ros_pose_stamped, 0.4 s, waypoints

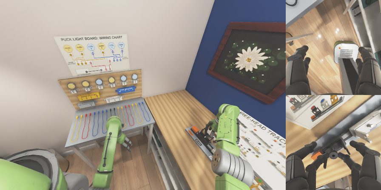R 589 -383 116, 0 1 -100, -100 4 0, 86, tips 18 -51 147, 18 51 146, -18 19 148, -18 -19 147. L 390 243 78, 0 0 -100, 0 -100 0, 126, tips 18 74 147, 18 -74 147, -18 -74 147, -18 74 147. Base. Camera 118 18 783, 77 17 -62, 22 -98 0
right_pose: {position: {x: 0.5889, y: -0.3834, z: 0.1161}, orientation: {x: -0.695, y: 0.719, z: 0.002, w: 0.002}}
right_gripper: {position: 0.0857}
right_thumb: {thumb_x: 0.0185, thumb_y: -0.0508, thumb_z: 0.1467}
right_index: {index_x: 0.0184, index_y: 0.0509, index_z: 0.1465}
right_middle: {middle_x: -0.0184, middle_y: 0.0188, middle_z: 0.1476}
right_ring: {ring_x: -0.0184, ring_y: -0.0186, ring_z: 0.1474}
left_pose: {position: {x: 0.3904, y: 0.2432, z: 0.0781}, orientation: {x: -1.000, y: 0.002, z: -0.001, w: 0.002}}
left_gripper: {position: 0.1261}
left_thumb: {thumb_x: 0.0184, thumb_y: 0.0740, thumb_z: 0.1466}
left_index: {index_x: 0.0184, index_y: -0.0741, index_z: 0.1465}
left_middle: {middle_x: -0.0184, middle_y: -0.0741, middle_z: 0.1465}
left_ring: {ring_x: -0.0184, ring_y: 0.0741, ring_z: 0.1465}
base: {forward: 0.0000, left: 0.0000, turn_left: 0.000}

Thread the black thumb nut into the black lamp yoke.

right_pose: {position: {x: 0.5882, y: -0.3843, z: 0.1144}, orientation: {x: -0.695, y: 0.719, z: 0.000, w: 0.001}}
right_gripper: {position: 0.0854}
right_thumb: {thumb_x: 0.0185, thumb_y: -0.0502, thumb_z: 0.1468}
right_index: {index_x: 0.0184, index_y: 0.0510, index_z: 0.1464}
right_middle: {middle_x: -0.0184, middle_y: 0.0138, middle_z: 0.1465}
right_ring: {ring_x: -0.0184, ring_y: -0.0130, ring_z: 0.1457}
left_pose: {position: {x: 0.3906, y: 0.2432, z: 0.0780}, orientation: {x: -1.000, y: 0.002, z: -0.001, w: 0.002}}
base: {forward: 0.0001, left: 0.0000, turn_left: 0.000}
